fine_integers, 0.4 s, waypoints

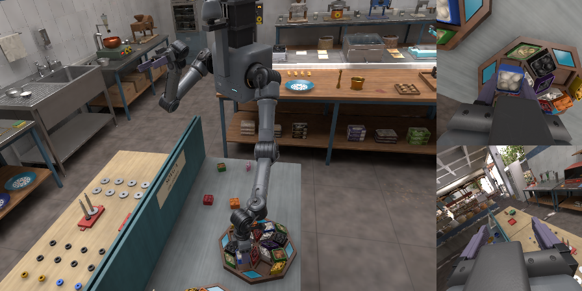R 502 -1 775, 95 30 -8, 27 -93 -26, 94. L 489 571 90, 0 0 -100, -47 -88 0, 50. Base. Camera 954 1166 1143, -46 -70 -55, -80 59 -8
50191,-127,77546,-20601,-416,-18286,9400,48874,57142,9046,30470,-7574,-18,5025,0,0,0

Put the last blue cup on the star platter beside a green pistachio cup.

50192,-126,77548,-20599,-415,-18286,9400,48767,57134,6285,30464,-7575,-20,4536,3,-11,-3
